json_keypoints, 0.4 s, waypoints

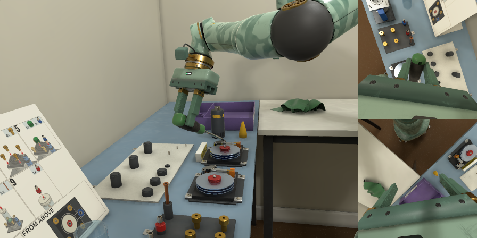R 434 -88 295, -1 2 -100, 15 99 2, 110. L 448 480 193, 5 46 -89, 100 -9 1, 33. Base. Camera -6 1015 380, 64 -73 -25, -76 -64 -7
{"right": {"points": [435.8, -91.3, 414.9, 424.6, -152.6, 293.5, 443.9, -24.1, 296.4]}, "left": {"points": [442.7, 425.8, 299.4, 474.4, 478.2, 192.9, 422.0, 482.7, 192.5]}, "base": [0.0, 0.0, 0.000]}

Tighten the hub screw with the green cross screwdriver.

{"right": {"points": [435.6, -91.3, 415.1, 424.4, -152.6, 293.6, 443.8, -24.0, 296.6]}, "left": {"points": [387.2, 389.7, 315.3, 440.0, 462.4, 235.1, 422.6, 472.2, 235.0]}, "base": [-0.1, 0.0, 0.000]}
